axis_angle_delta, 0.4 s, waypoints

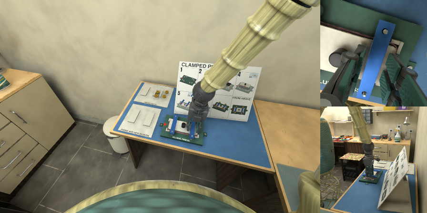R 546 -172 51, 0 0 -100, -26 -97 0, 33. Base. Head 0 46. Camera 131 -1 623, 70 0 -72, 0 -100 0

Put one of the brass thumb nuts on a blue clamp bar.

position: 0.1 0.0 1.3; rotation: -0.19 0.91 0.37 0.1
base: 0.0 0.0 0.0
